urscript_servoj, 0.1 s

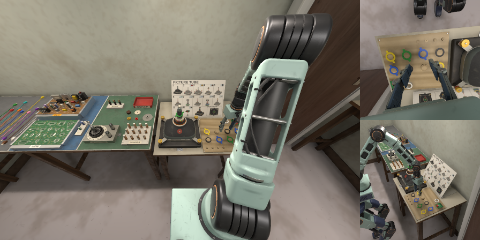R joints 14 34 -8 109 8 38 -38, 468 -163 135, 0 1 -100, -19 98 1, 58. Torso joints 327. Base. Camera -2 135 752, 66 0 -75, 0 -100 0
servoj([0.2398, 0.5965, -0.1477, 1.9007, 0.1423, 0.6576, -0.6645])
rq_move(148)
set_torso([0.327])
set_base([0.000, 0.000, 0.0000])

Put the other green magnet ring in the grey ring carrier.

servoj([0.3412, 0.6844, -0.1073, 1.8747, 0.1193, 0.5906, -0.8310])
set_base([0.000, 0.000, -0.0001])
